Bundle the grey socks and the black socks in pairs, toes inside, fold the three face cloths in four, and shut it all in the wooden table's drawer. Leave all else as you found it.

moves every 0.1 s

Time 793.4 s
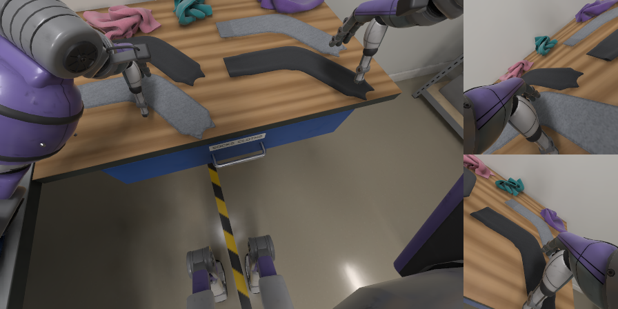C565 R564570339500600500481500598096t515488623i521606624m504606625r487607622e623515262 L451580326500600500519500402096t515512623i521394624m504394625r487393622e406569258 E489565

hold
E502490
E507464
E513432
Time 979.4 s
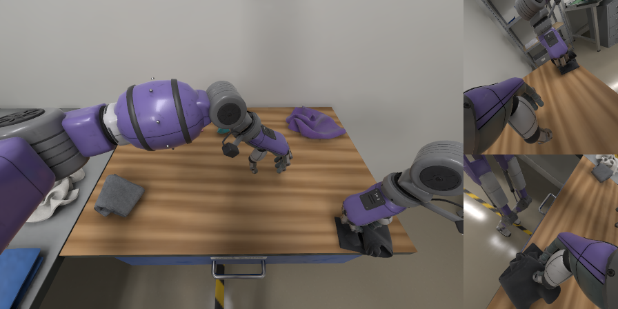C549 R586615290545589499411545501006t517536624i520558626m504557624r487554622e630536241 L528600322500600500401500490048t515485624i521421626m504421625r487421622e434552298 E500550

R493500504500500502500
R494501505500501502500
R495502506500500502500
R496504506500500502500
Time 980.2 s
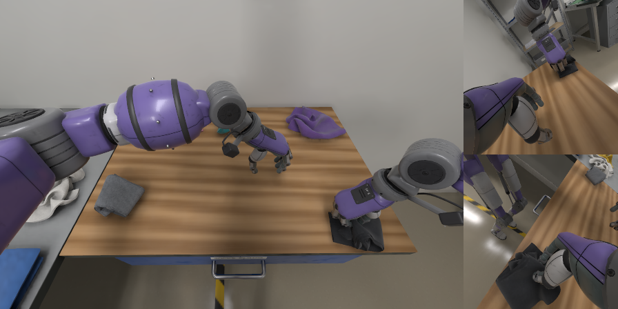C549 R582618294541591499409541502006t517536624i520558626m504557624r487554622e629538245 L528600322500600500401500490048t515485624i521421626m504421625r487421622e434552298 E500550

hold
hold
Ri500481492
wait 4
Rt501524490i498484494m501496498r500501500
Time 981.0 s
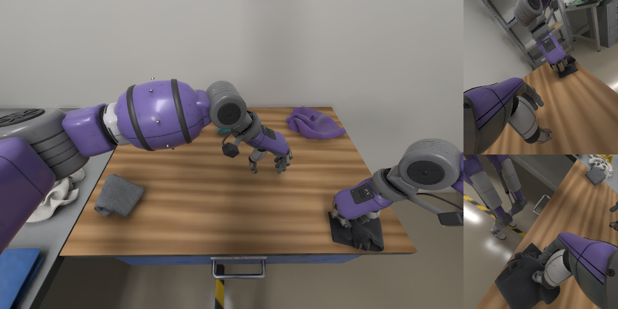C549 R582618294541591499409541502006t517536624i522558626m504557624r487554622e629538245 L528600322500600500401500490048t515485624i521421626m504421625r487421622e434552298 E500550

R499499500t499507497i499498498m500506500r500510501
R498499500t498488500i500513499m500515501r500518500
R497499500t498480501i500518499m500515501r501520499
R497499500t498479501i500517500m500514501
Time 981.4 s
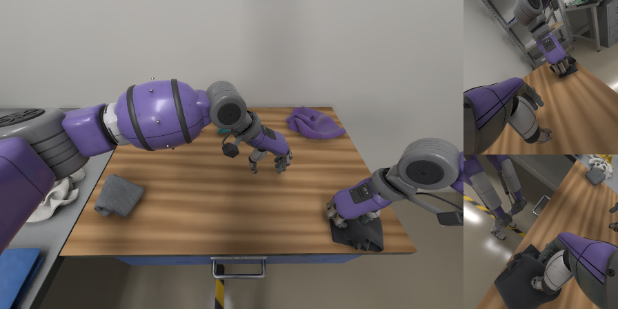C549 R581617294541591499409541502036t515522624i521573625m504573625r487574622e629538245 L528600322500600500401500490048t515485624i521421626m504421625r487421622e434552298 E500550

R498499500t499487500i500509500m500507500r500507500
R498499500t500497500i500502500
R498499500i500499500r500501500
R498499501
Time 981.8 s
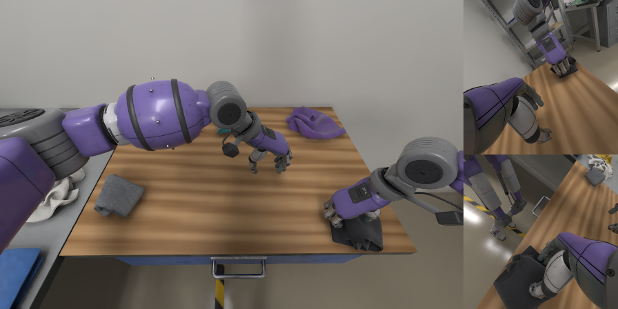C549 R580617294541591500409541502047t515515625i521578625m504577625r487578622e629539246 L528600322500600500401500490048t515485624i521421626m504421625r487421622e434552298 E500550

R498499501
R498499500
R498499499
R498499500
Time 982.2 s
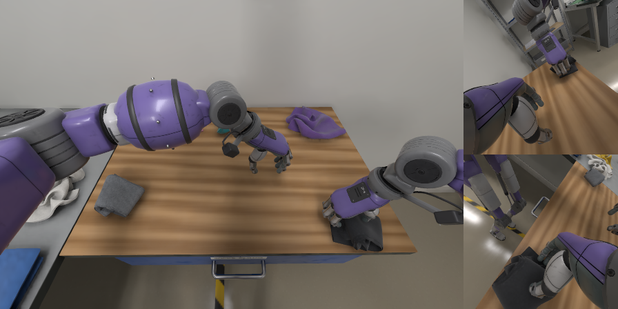C549 R579616294541591500409541502047t515516625i521578625m504577625r488578622e629539246 L528600322500600500401500490048t515485624i521421626m504421625r487421622e434552298 E500550

R498499500
R499499500
R499498500
R498494500500500502500
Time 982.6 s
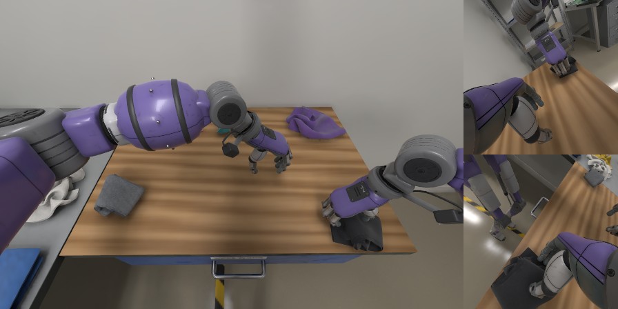C549 R579616295540591499409540502047t515516625i521578625m504577625r488578622e629539246 L528600322500600500401500490048t515485624i521421626m504421625r487421622e434552298 E500550

R497489500500501505500
R497483500500502508500
R496480501500503509500
R497480502501506510500
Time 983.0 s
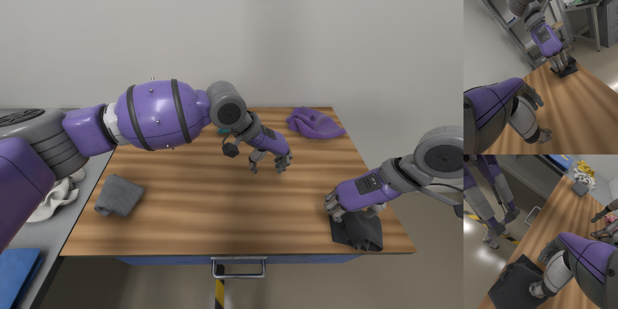C549 R577608295529596499405529506047t515516625i521578625m504578625r488578622e630536243 L528600322501600500401501490048t515485624i521421626m504421625r487421622e434552298 E500550

R499482503501507510500
R502484505501509508500
R504487509502511506500
R505488513502512506500
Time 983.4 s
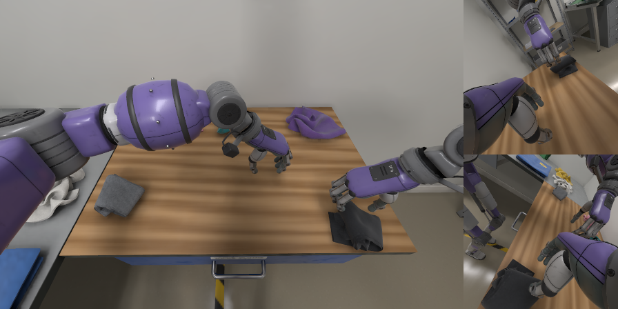C549 R577602298518598498404518520047t515516625i521578625m504578625r488578622e631534237 L528600322501600500401501490048t515485624i521421626m504421625r487421622e434552298 E500550

R507489516502513505500
R509489521502513505500
R510491524502512506500
R512492528502512506500
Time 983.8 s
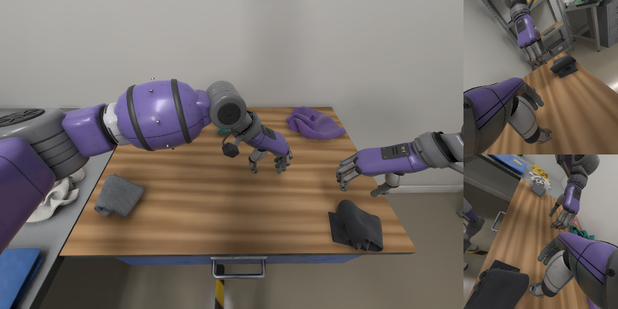C549 R581597307509600498408509539047t515516625i521578625m504578625r488578622e631533237 L528600322500600500401500490048t515485624i521421626m504421625r487421622e434552298 E500550

R514493529502511505500
R515495529502511504500
R515497528502510504500
R512499523502508503500
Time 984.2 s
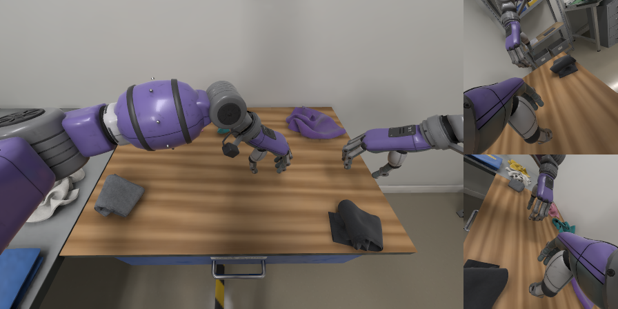C549 R587595320502600499415502553047t515516625i521578625m504578625r488578622e630534241 L528600322500600500401500490048t515485624i521421626m504421625r487421622e434552298 E500550

R509500516501505502500
R505500509501503501500
R502500503
hold
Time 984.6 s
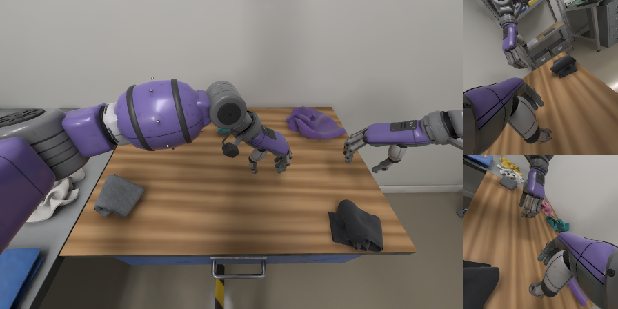C549 R589595323500600500417500556047t515516625i521578625m504578625r488578622e630535242 L528600322500600500401500490048t515485624i521421626m504421625r487421622e434552298 E500550

R500500500500500500500
R500500500t500501500r500499500 Lt500498500i500502500m500502500r500502500
R501500503500502500500t500506499i500497500m500499500 L497499502500498500500t500495500i500503500m500501500
R502500507501505501500t500501500i500499500 L494498504500495500500t500499500i500502500m500502500
R503500511502508501500 L490497506501491499500
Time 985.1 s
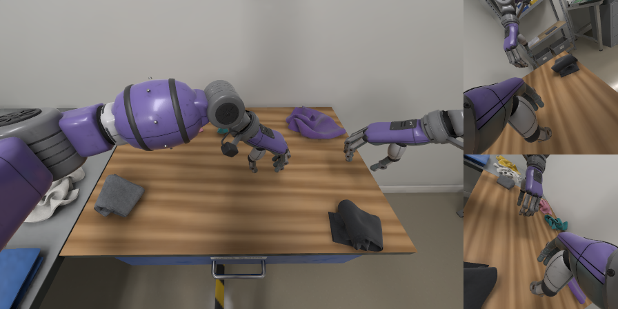C549 R589595325499600501419499559042t515519624i521576625m504577625r488577622e630535243 L527600323500600500401500486043t515482624i521424626m504423625r487422622e433552297 E500550

R504500514502510501500 L487496508501489499500t500501500
R504500517502512501500 L484495509501487499500
R505500520503514501500 L483494511501485498500
R505500520503514501500 L482495511501485498500
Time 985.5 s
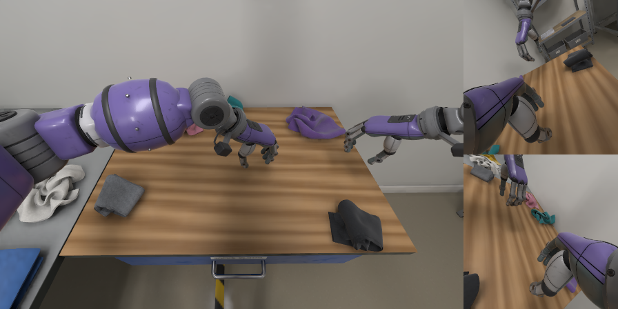C549 R591595332498600504431496572044t515517625i521576625m504577625r488577622e629536245 L521598327503600502406503467044t515483624i521424626m504424625r487423622e426552295 E500550

R505500520503514501500 L482495511501485499500
R505500519503514501500 L483495510502485499500
R505500519503514502500 L483495511502485498500
R506500520503514501500 L482495511501485498500
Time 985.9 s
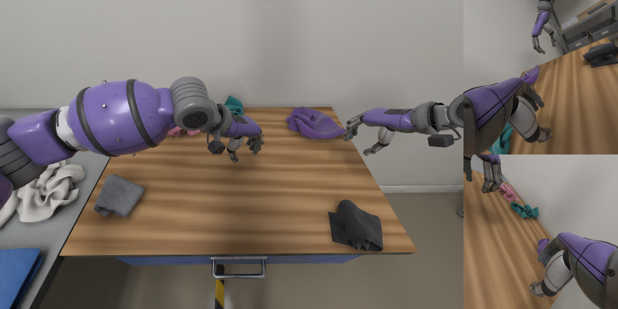C549 R593595341497600508448491585044t515517625i521576625m504577625r488577622e629537247 L513596332504600505416506446044t515483624i521424626m504424625r487423622e420552292 E500550

R505500520503514501500 L483495510501485499500
R505500520504514501500 L483494511501485499500e490497495
R505500519504514501500 L482495511501485499500e490497495
R505500519503514501500 L483495510501485498500e491499494
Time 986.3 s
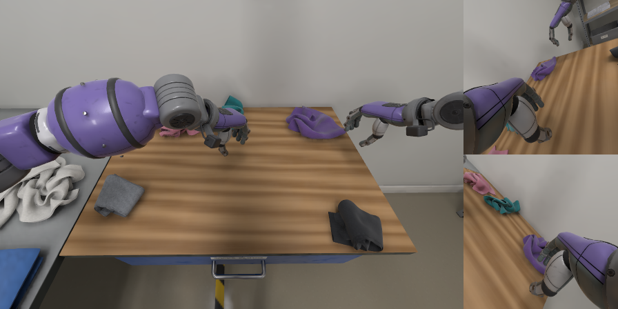C549 R595595350498599514468486594044t515517625i521577625m504577625r488577622e627538251 L505593337505600507431509429044t515483624i521424626m504424625r487423622e415551289 E500550

R505500520503514501500 L483495510501485498500
R505500520503514501500 L483495511502486499500
R505500520503514501500 L482495511502485499500
R504500518503513501500 L485495510501486499500
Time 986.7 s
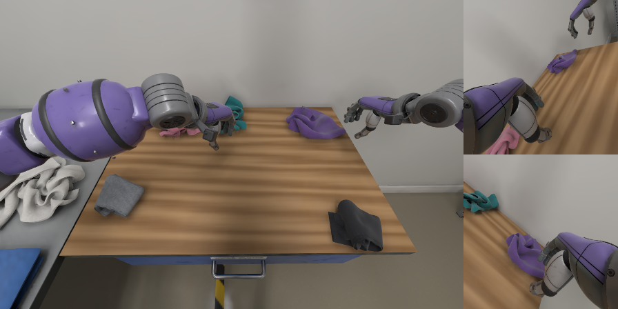C549 R598596359499598518488482598044t515517625i521577625m504577625r488577622e625541257 L497591342506599511449512415044t515483624i521424626m504424625r487423622e412552287 E500550

R504500515502512501500 L487496508501488499500
R504500512502509501500 L489497507501491499500
R502500509502506501500 L492498505500494500500
R501500505501503500500 L496498502500497500500
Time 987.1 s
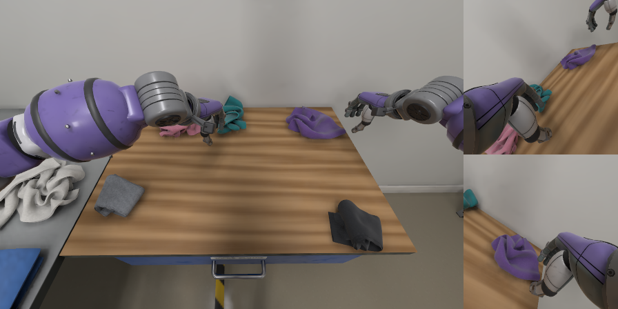C549 R599596364500598521503479598044t515517625i521577625m504577625r488577622e623543260 L493590345505599512462514409044t515483624i521424626m504424625r487423622e411552286 E500550

L499499501
hold
hold
R496500502t500498500i500502500m500502500r500502500e499497503 L499500499
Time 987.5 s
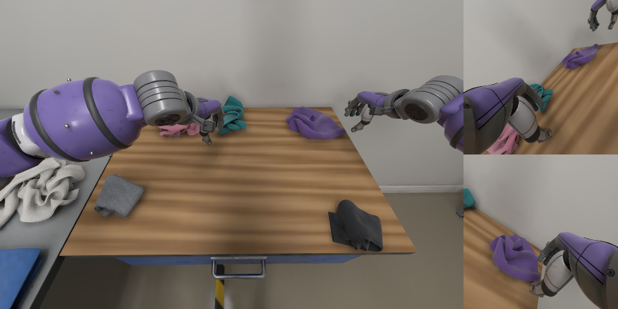C549 R599596365501598521503479598044t515517625i521577625m504577625r488577622e623543261 L492589345505599513462514408044t515483624i521424626m504424625r487423622e411552286 E500550

R491500505500499500500 L497500499500501500500
R486500508500498500500 L495500499500503500500
R484502510501498500500 L493501499500504500500
R481502512501497500500 L491501499500504500500
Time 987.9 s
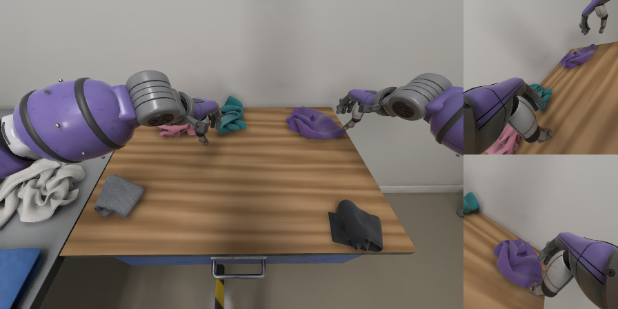C549 R593596369500598522501478598048t515516625i521578625m504579625r488579622e621543265 L490590344506599513459514410044t515483624i521424626m504424625r487423622e409551284 E500550

R479503512501497500500 L489500498500504500500
R478504513501497500500 L488500497500505500500
R479505513501497500500 L487501497500505500500
R480506513501497500500 L485501497500504500500
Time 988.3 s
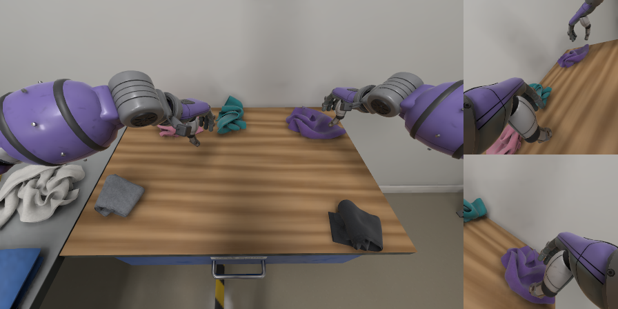C549 R583598374499597523496477597048t515516625i521578625m504579625r488579622e616546271 L484590343507599512452514413044t515483624i521424626m504424625r487423622e404550280 E500550

R481506512501497500500 L485501497500504500500
R482506512501497500500 L484501497500505500500
R482506512501497500500 L483502497500505500500e487492488
R483507512501497500500 L483502496500505500500
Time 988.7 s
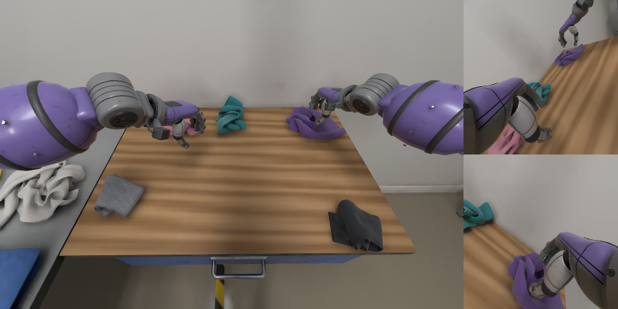C549 R575601380498597524492476597048t515516625i521578625m504579625r488579622e611548277 L477590342507599512446514417044t515483624i521424626m504424625r487423622e398548275 E500550

R483507513e487502514 L481501496500505500500
R482508514500498500500 L477502495499506499500
R482509514500498500500 L473502494499507500500
R482511514500498500500 L471502493500507500500
